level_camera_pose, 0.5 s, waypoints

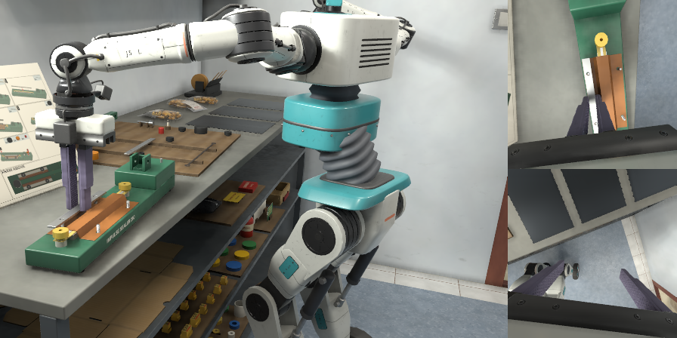R 236 230 1912, 0 100 0, 72 0 69, 128. L -304 366 893, -1 100 -1, 98 0 -20, 15. Base. Camera 428, 2 30 95, 100 -5 0
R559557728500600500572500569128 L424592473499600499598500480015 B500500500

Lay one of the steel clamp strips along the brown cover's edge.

L424594473500600499598500479030
